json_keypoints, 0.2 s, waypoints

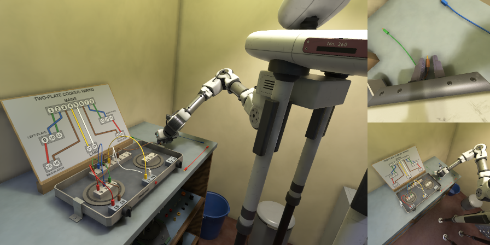R 704 206 20, 67 -3 -74, -4 -100 0, 21. Base. Camera -227 710 539, 77 -53 -35, -54 -84 9
{"arm": {"points": [623.1, 209.9, 108.3, 704.7, 227.1, 19.5, 703.0, 185.8, 19.6]}, "base": [0.0, 0.0, 0.000]}

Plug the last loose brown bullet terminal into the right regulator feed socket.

{"arm": {"points": [614.2, 217.4, 101.9, 700.5, 230.1, 16.9, 696.7, 188.9, 17.0]}, "base": [0.0, 0.1, 0.000]}
